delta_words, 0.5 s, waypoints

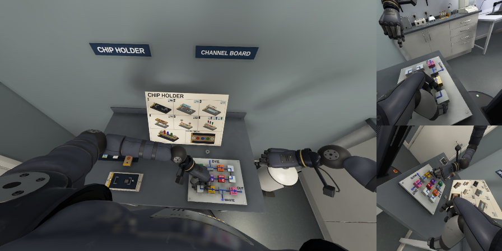R 350 577 197, 1 97 26, -100 -1 6, 47, tips 15 4 124, 15 89 125, 7 44 74, -10 40 66, -22 39 59. L 58 671 116, -2 92 -39, -100 0 5, 18, tips 16 -24 124, 15 -68 125, 7 -45 63, -10 -42 57, -22 -42 51. Base. Head 12 54. Camera 698, 0 81 58, 100 0 0

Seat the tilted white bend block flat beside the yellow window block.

R near 1 close 1t500500500i500500500m500500500r500500500l500500499 L up 13 tipaway 0 open 3t500502500i500498500m500500500r500500500l501501501 B500500500 E498495
